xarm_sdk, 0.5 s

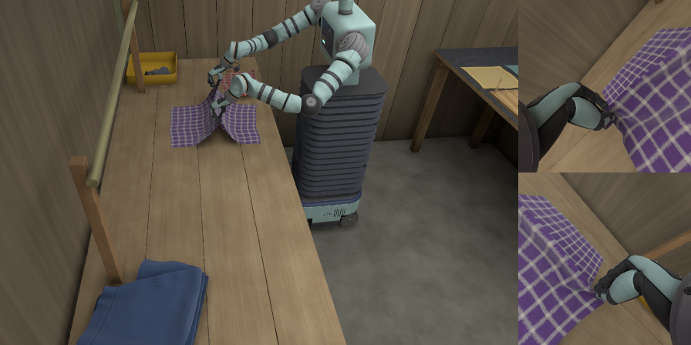R 621 -7 916, 3 0 -100, 100 -1 3, 0, tips 9 31 104, 17 37 104, 5 44 105. L 628 273 914, 3 -1 -100, -100 0 -3, 0, tips 17 -36 103, 17 -48 104, 4 -35 104. Base. Camera 711 1752 1893, -14 -74 -66, -99 15 4
right.set_servo_cartesian([621.0, -6.6, 915.6, 178.1, -0.1, 89.5])
right.set_gripper_position(0)
right.move_thumb(8.7, 31.3, 104.2)
right.move_index(17.5, 37.4, 103.7)
right.move_middle(4.6, 44.0, 105.2)
left.set_servo_cartesian([627.8, 273.5, 914.2, -178.5, -0.5, -90.1])
left.set_gripper_position(0)
left.move_thumb(16.6, -36.2, 102.8)
left.move_index(16.9, -48.1, 104.2)
left.move_middle(3.9, -35.1, 103.6)
base.move(0.0, 0.0, 0.0)

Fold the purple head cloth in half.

right.set_servo_cartesian([640.9, -3.2, 970.6, 173.7, -0.5, 89.2])
right.move_thumb(18.5, 68.3, 81.7)
right.move_index(14.6, 16.6, 90.2)
right.move_middle(4.1, 30.5, 97.2)
left.set_servo_cartesian([646.7, 277.5, 968.6, -174.0, -0.6, -90.1])
left.move_thumb(17.9, -66.0, 83.9)
left.move_index(16.4, -28.2, 94.2)
left.move_middle(4.6, -25.6, 97.0)
base.move(-0.1, -0.2, 0.0)
